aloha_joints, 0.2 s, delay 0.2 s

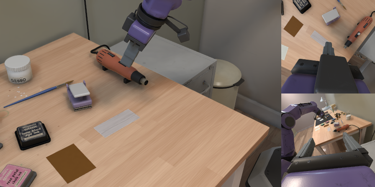R joints 129 55 84 124 125 22 -3, 410 32 287, 28 94 -18, 94 -31 -16, 94. L joints 146 3 -55 75 63 -76 -25, 534 572 169, 39 11 -91, 21 -98 -3, 0. Torso joints 487. Camera 96 1227 648, 42 -69 -59, -85 -53 1
[2.557, 0.054, -0.955, 1.300, 1.098, -1.328, -0.435, 0.00, 2.249, 0.957, 1.462, 2.173, 2.180, 0.381, -0.061, 1.00, 0.487]

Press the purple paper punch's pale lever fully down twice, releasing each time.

[2.350, 0.178, -0.880, 1.086, 1.174, -1.034, -0.458, 0.00, 2.248, 0.957, 1.464, 2.172, 2.181, 0.382, -0.063, 1.00, 0.487]
